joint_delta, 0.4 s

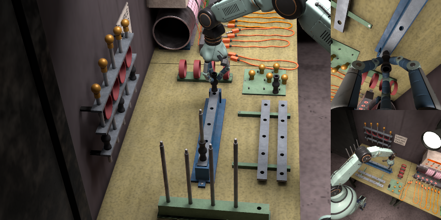R joints 32 46 72 4 56 -33, 514 -327 146, 0 -1 -100, 100 -1 0, 19, tips 0 -16 146, 15 9 146, -16 9 146. Torso joints 289. Base. Camera 322 1302 1319, 18 -76 -63, -98 -17 -8

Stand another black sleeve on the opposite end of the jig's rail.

R500505501501493499485t500509496i489493494m510494495 B500500500
